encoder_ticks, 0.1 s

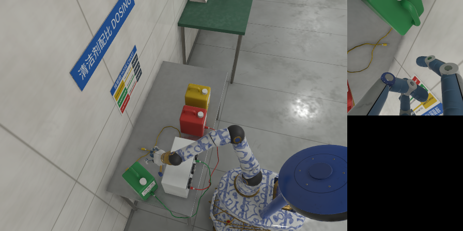R joints 40 27 67 103 106 -44 -106, 648 50 1168, 69 -14 -71, 70 -13 71, 45, tips 0 28 102, 28 16 147, -28 16 146. Torso joints 583. Base. Camera 256 529 2559, 21 -49 -85, -96 -28 -8
2501,2357,2805,3216,3258,1546,837,45,0,28,102,28,16,147,-28,16,146,583,0,0,2048

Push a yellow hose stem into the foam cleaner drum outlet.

2504,2354,2807,3218,3260,1548,837,46,0,28,102,28,16,146,-27,16,146,583,27,-42,2048
